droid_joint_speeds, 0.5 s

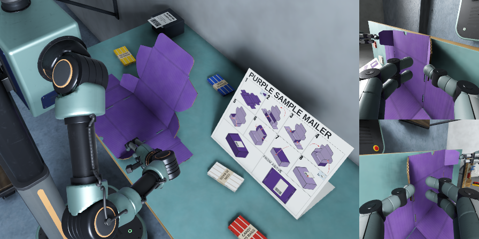R joints -44 43 118 91 -61 -97, 200 -184 72, 1 80 -60, 1 60 80, 15, tips 0 -15 144, 12 18 146, -12 17 146. L joints -41 35 119 83 -68 -94, 205 160 72, -1 -80 -60, 1 60 -80, 15, tips 0 15 144, 12 -17 146, -12 -17 147. Torso joints 852. Base. Camera -157 -872 1150, 40 50 -77, 77 -63 0

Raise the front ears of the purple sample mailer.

[0.09, -0.20, -0.16, -0.26, -0.12, -0.05, 0.79, 0.000, 0.001, -0.002, 0.000, 0.003, 0.000, 0.000, 0.004, 0.000, 0.06, -0.15, -0.16, -0.22, -0.07, -0.08, 0.79, 0.000, 0.000, -0.002, 0.000, -0.004, 0.000, 0.000, -0.004, 0.000, 0.001, 0.000, 0.000, 0.000]
